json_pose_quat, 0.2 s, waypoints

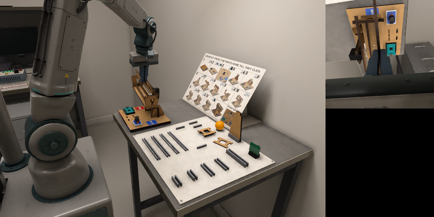R 426 291 1087, 0 18 -98, -100 1 0, 3. Base. Camera 123 -554 1370, 38 82 -43, 90 -43 -1
{"arm": {"position": [0.426, 0.291, 1.087], "rotation": [0.065, -0.700, 0.708, 0.064], "gripper": 0.003}, "base": [0.000, 0.000, 0.000]}

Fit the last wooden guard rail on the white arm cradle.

{"arm": {"position": [0.422, 0.333, 1.077], "rotation": [0.076, -0.698, 0.709, 0.071], "gripper": 0.000}}
